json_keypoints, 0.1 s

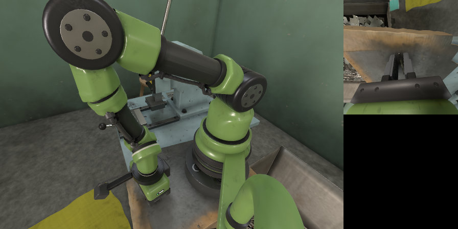R 142 133 12, 0 0 -100, 82 -58 0, 17. Camera 29 298 420, 26 -75 -61, -94 -33 0
{"arm": {"points": [141.8, 132.7, 132.2, 126.9, 143.6, 12.2, 156.7, 122.5, 12.2]}}

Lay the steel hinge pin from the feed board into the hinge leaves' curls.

{"arm": {"points": [141.8, 132.7, 132.5, 133.7, 138.8, 12.5, 150.0, 127.2, 12.5]}}
